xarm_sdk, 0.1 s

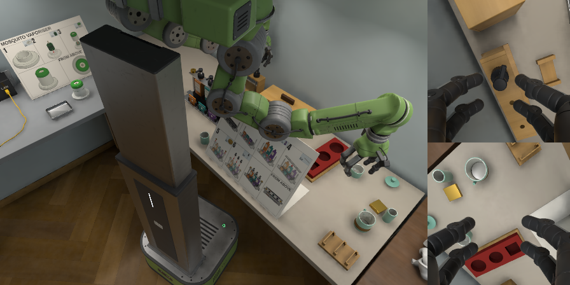R 228 -579 236, 0 0 -100, -65 76 0, 56, tips 18 -36 146, 18 36 147, -18 36 147, -18 -36 146. L 635 11 182, 0 0 -100, -79 62 0, 38, tips 19 27 146, 18 -27 147, -18 -27 146, -18 27 147. Base. Camera -528 -538 1039, 54 38 -75, 57 -82 -1
right.set_servo_cartesian([228.0, -579.0, 236.2, 179.9, 0.2, -139.4])
right.set_gripper_position(378)
right.move_thumb(18.3, -36.0, 146.3)
right.move_index(18.4, 36.1, 146.6)
right.move_middle(-18.4, 36.0, 146.5)
right.move_ring(-18.4, -35.7, 146.4)
left.set_servo_cartesian([635.3, 10.8, 181.8, -179.8, -0.1, -128.1])
left.set_gripper_position(257)
left.move_thumb(18.5, 26.9, 146.5)
left.move_index(18.4, -27.2, 146.7)
left.move_middle(-18.4, -27.0, 146.2)
left.move_ring(-18.4, 27.4, 146.5)
base.move(0.0, 0.0, 0.0)

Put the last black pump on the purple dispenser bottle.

right.set_gripper_position(384)
right.move_thumb(18.3, -36.5, 146.2)
right.move_index(18.4, 36.4, 146.6)
right.move_middle(-18.4, 36.3, 146.6)
right.move_ring(-18.4, -36.6, 146.4)
left.set_servo_cartesian([634.8, 11.2, 178.3, -179.9, -0.1, -126.9])
left.move_thumb(18.4, 27.8, 146.7)
left.move_index(18.4, -27.7, 146.7)
left.move_middle(-18.4, -27.7, 146.3)
left.move_ring(-18.4, 27.7, 146.9)
base.move(0.0, -0.2, 0.0)
